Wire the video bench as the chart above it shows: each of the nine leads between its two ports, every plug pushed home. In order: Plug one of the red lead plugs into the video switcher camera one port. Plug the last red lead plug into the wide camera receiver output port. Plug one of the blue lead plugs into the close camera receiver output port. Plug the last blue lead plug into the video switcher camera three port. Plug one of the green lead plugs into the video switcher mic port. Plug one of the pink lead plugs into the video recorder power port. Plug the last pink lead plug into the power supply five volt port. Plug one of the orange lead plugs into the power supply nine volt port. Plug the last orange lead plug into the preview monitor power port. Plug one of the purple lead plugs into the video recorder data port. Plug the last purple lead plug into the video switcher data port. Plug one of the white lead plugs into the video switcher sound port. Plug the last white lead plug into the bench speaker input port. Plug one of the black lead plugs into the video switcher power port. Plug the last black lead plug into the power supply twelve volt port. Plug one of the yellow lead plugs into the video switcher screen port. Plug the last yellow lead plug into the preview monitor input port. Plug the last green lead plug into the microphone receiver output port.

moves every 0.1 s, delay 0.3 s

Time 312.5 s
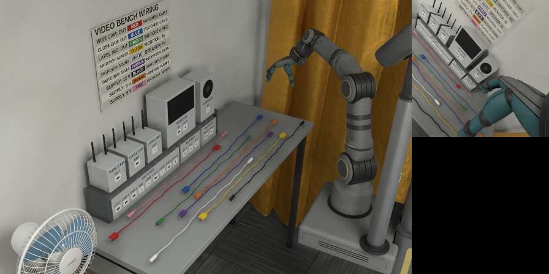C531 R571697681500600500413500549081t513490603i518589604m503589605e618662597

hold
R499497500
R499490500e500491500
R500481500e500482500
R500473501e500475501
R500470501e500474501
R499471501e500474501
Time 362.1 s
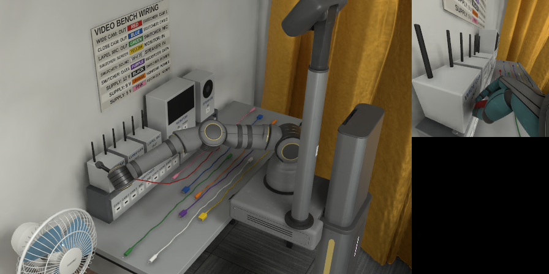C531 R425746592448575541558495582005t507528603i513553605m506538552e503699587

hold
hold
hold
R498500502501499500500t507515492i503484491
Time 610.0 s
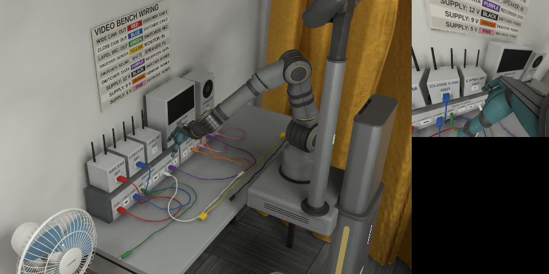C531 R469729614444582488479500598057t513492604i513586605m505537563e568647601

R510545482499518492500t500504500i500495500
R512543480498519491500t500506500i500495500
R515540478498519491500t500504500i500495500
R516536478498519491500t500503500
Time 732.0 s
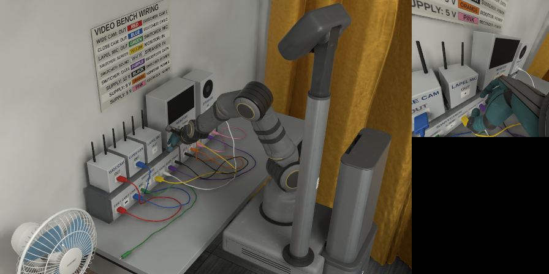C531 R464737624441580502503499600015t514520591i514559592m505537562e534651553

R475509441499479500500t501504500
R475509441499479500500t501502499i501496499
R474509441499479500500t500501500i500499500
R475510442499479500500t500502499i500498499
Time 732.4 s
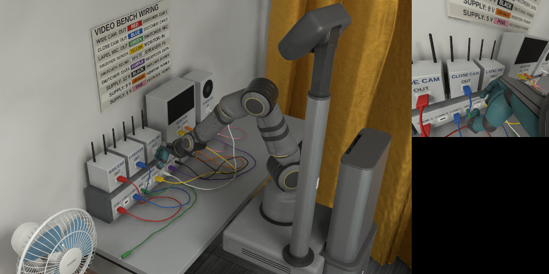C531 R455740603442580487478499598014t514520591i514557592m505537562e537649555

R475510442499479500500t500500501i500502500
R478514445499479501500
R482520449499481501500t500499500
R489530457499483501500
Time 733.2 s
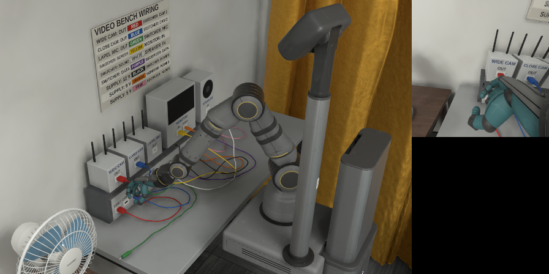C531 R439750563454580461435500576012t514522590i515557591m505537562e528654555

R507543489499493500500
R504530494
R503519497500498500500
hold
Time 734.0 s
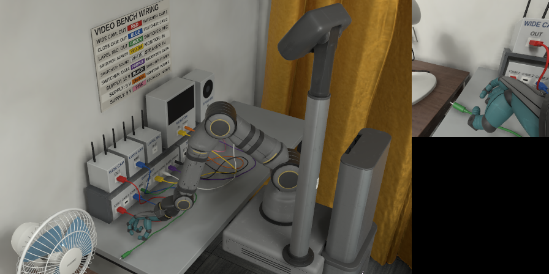C531 R442777552462579452421500562012t514522590i515557591m505537562e510669557

R498502499
R496504496500501500500
R493509491
R491512487500502500500
R489515486500503500500
R489516485500503500500
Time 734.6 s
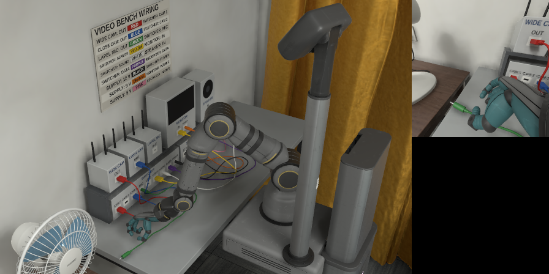C531 R441778551462579452422500562012t514522590i515557591m505537562e509670557

R491515488500503500500
R493513491
R495511495
R497510497
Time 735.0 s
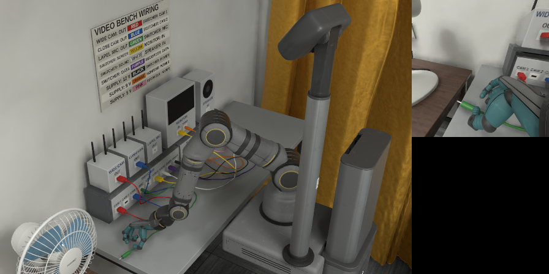C531 R438783546461579453423500564012t514522590i515557591m505537562e506674553

R498507499
R499505499
hold
hold
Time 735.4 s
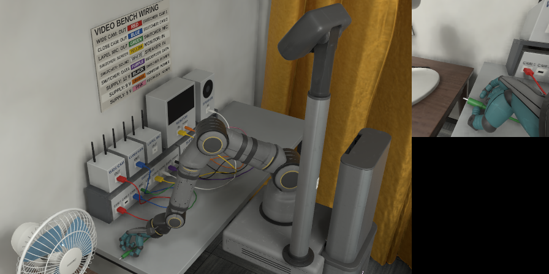C531 R435787544460579454425500566012t514522590i515557591m505537562e504679550

hold
Rt500505500i500496500
hold
Ri500496500
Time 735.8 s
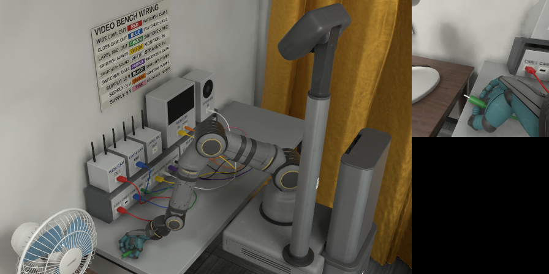C531 R435788543460579454425500566012t514522590i515557591m505537562e503680550

Ri500496500
Ri500496500
Rt500496500i500496500
Ri500495500
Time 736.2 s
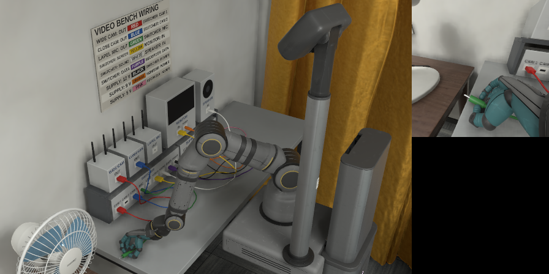C531 R435788543460579454425500566006t514526590i515553591m505537562e503680550

Rt500501499i500499499
Rt501507498i501496498m500500498
R501500501t501510496i501494496m500500497
Ri501493496
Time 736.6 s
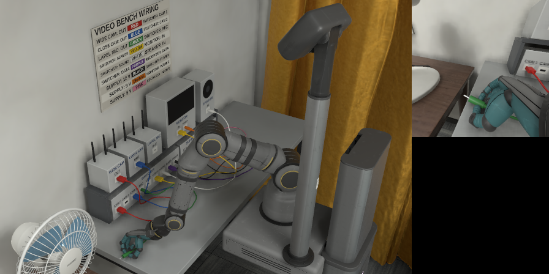C531 R435788543460579454425500566006t514524590i515548592m505537562e503680550

Rt501508497i502492496m500500497
hold
Rt501505499i501495498m500500497
Rt500503499i499497498
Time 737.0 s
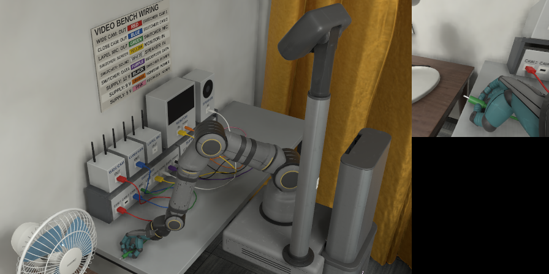C531 R435789543460579454425500566002t515528589i516547591m505537559e503680550

Rm500500498
Rm500500498
hold
hold
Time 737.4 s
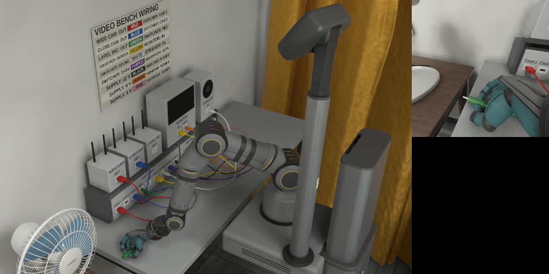C531 R435789543460579454425500566002t515528590i516548591m505537556e503680550

R500498501t501504498i501496498m500501499
R500495501t501505498i501495498
R500489501m500501499
R501484501m500500499
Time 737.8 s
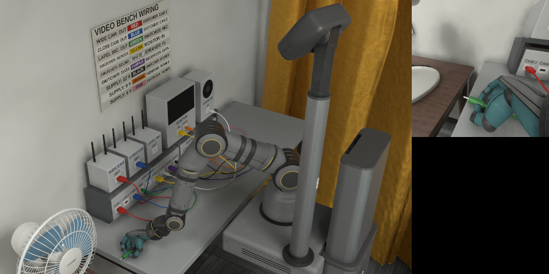C531 R435789543460579454425500566002t514527590i515548591m505537554e503680550

R502477502500501501500
R505471504499503501500
R510463508499508501500
R516459512499512501500
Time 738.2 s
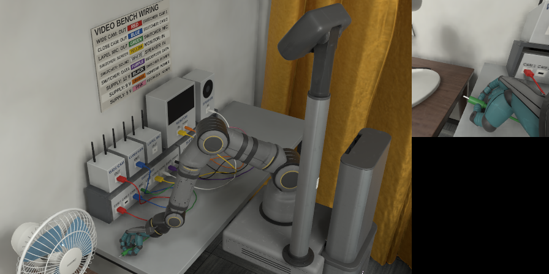C531 R435785544460579454425500566003t515528590i516548591m505538553e504678550

R522456517499517501500t501506498i501494497
R526455520499520501500t501507497i501493496
R528455524499523501500t501508497i502492496
R528458527499523501500t501510496i502491495
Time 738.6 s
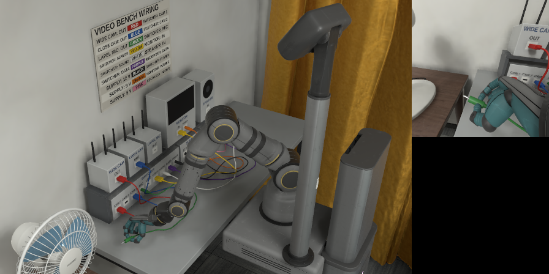C531 R439772546454578457432500573003t515528590i516547591m505538553e511668549

R525463533499524501500t501511495i501490494
R520469541499524500500t502512494i501489493
R514476550500524499500
R510481558500523498500
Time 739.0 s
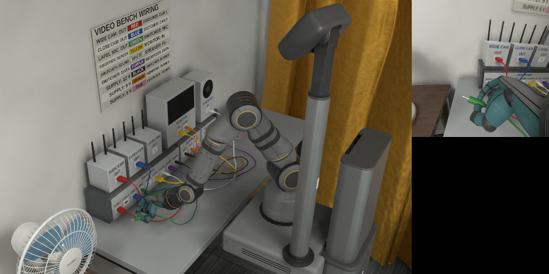C531 R448757555443577470453500588002t514528590i518547591m505538553e526656547

R507484563501524498500
R506486565501524498500e501499504
R507488563501524498500t502511495i502491495
R509491562500523498500t502512495i502490494
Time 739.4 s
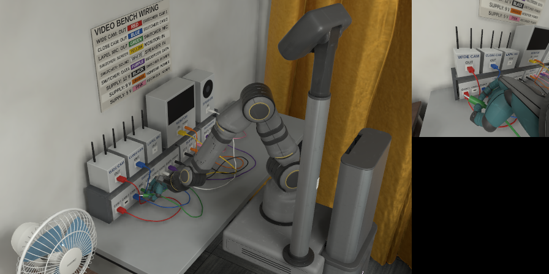C531 R453748573438577487480501598002t514528590i515547591m505538553e535650549

R513496562500523499500
R516501561500524499500t501508497i500492496
R520506559501524500500t501505498i499495497
R522510557501523500500
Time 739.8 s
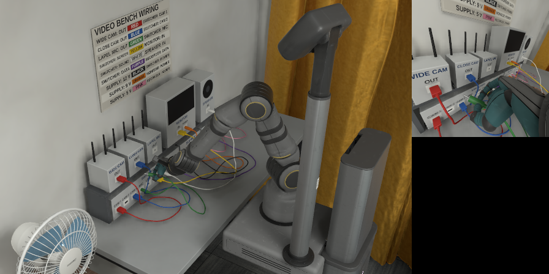C531 R455744596438578505508501600002t515528590i517547591m505538553e534650551

R520511554500522500500
R516511550500520500500
R507510543500515500500t501506497
R498508535500511500500t501505497
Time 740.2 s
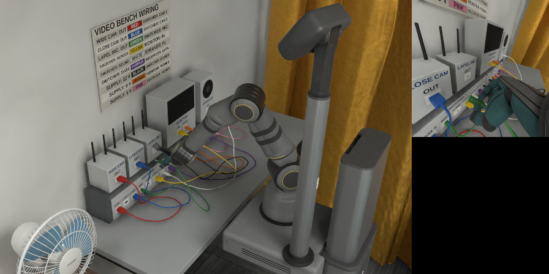C531 R462746617442579522536500593002t515528590i515547592m505538553e529653554

R491505525
R488503517500503500500t501505498
R489502510t501506498
R493501505t501505498
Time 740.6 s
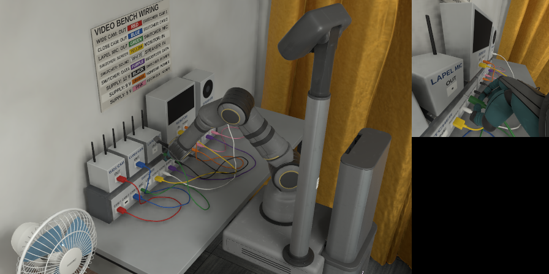C531 R465750632447579532552500585002t515528590i515547591m505538553e521658558

hold
R499499501
hold
hold
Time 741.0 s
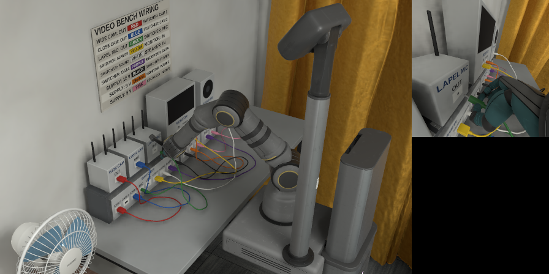C531 R461751635448579533553500584002t515528590i515547591m505538553e518661560

hold
R500499500498500496500
R499497500495500491500
R498496501493500489500
R497496501493500489500
R496498502495500492500
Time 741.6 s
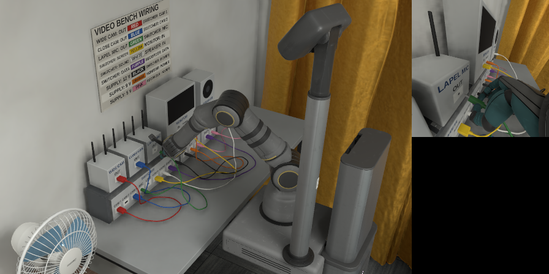C531 R461750635449579532553500585002t515528590i515547591m505538553e518661561

R495499503
R495500504
R495500504
R496499503
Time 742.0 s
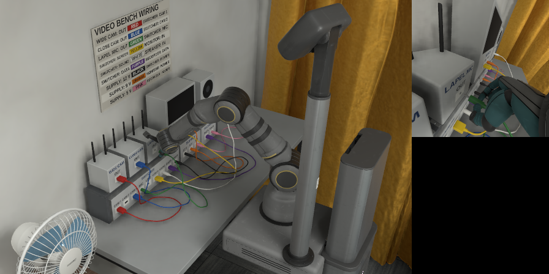C531 R460750635459587526553500584002t515528590i515547591m505538553e519661565

R497499503
R498499502
hold
hold
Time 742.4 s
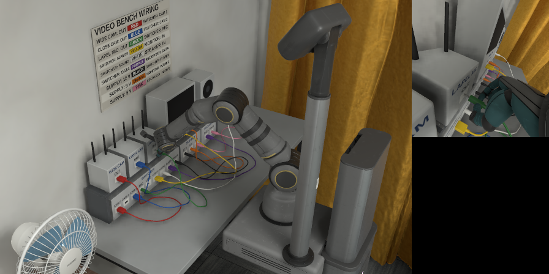C531 R458750636460588525553500585002t515528590i515547591m505538553e518662566

Rt500506498i501494497
Rt500508497i502493496
Rt500510495i502490494
R499500501t501513493i502488492
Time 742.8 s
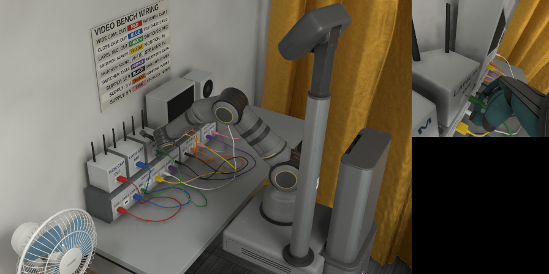C531 R458750636460588526553500585002t515528590i515547591m505538553e517663567

R497500501500499501500t502514493i502486491
R496500501501498502500
R495500502501498502500
R495500503501498503500
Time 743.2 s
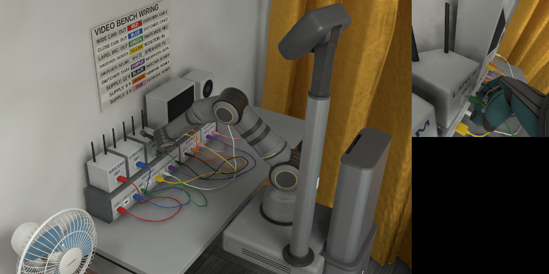C531 R458750637460588526554500584002t514528590i517548592m505538553e517663567

R494500503501498503500
R494500502502498503500
R493500502
R492500503501499502500
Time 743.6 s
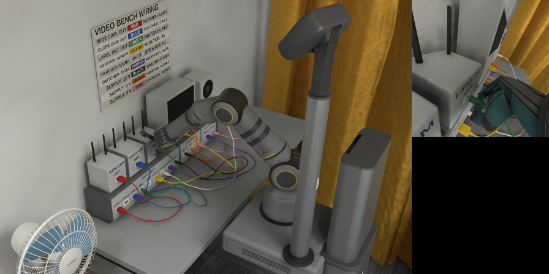C531 R457750637457587526552500585001t514529590i515548591m505538553e517663567

R491500503
R491500503
R492500503
R493500502
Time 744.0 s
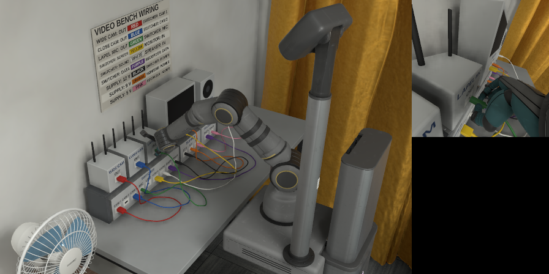C531 R456749638455585527551500586001t513529589i515548592m505538553e517663566

hold
hold
R495500501
Rt503509496i502490494
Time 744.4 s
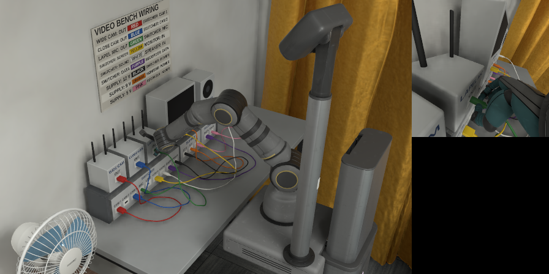C531 R455749638455585527551500586001t513529589i515548592m505538553e516664567

R496500500t501503499i501496498
R498500499t500499500i500501500e499500495
R499501499500499500500t500498500i500501500
R501501498t500499500i500499500
R503498498t500499500i500499500
R505495497t500496500i500503499
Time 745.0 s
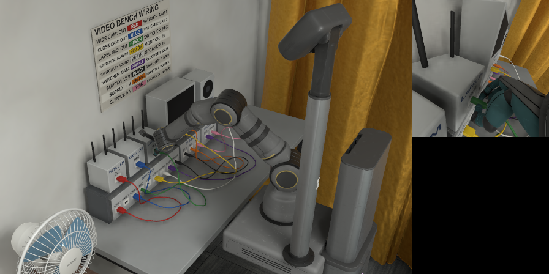C531 R455749638454585527551500586003t513528589i515550592m505538553e516664566

R507489495t500494501i499508499m500499504
R510482494t501498501i499505499m500500505
R513475496t501496501i499506500m500500505
R515471500m500500505
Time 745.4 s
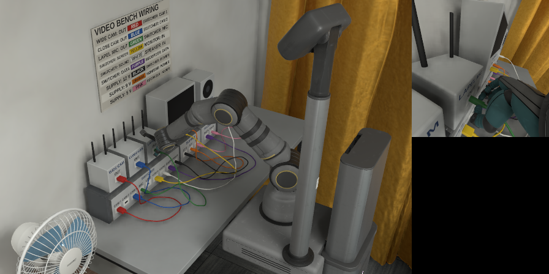C531 R456748637454585527550500586007t513525589i515552592m505538553e517663565

R517467509t500492500i499508500m500499504
R519464518t500497500i500502500m500499503
R525462525t499493500i499506500
R532461527500500501500t500497500i500502500m500500501
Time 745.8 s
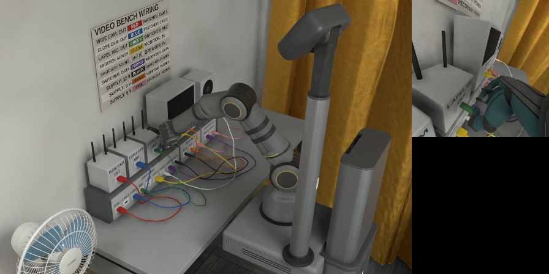C531 R460740636454585527550500586015t513521590i514559591m505537560e523657564

R542462524t499492501i499507500
R550464518i500506501
R556468511t500495501
R559471505i500502501
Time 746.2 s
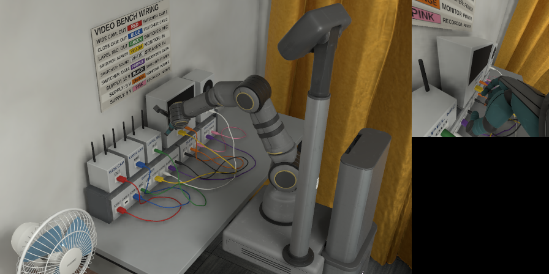C531 R470726644454585527550500586024t513514591i513565592m505536562e533652565

R561475500
R562479495
R558484492
R551487491
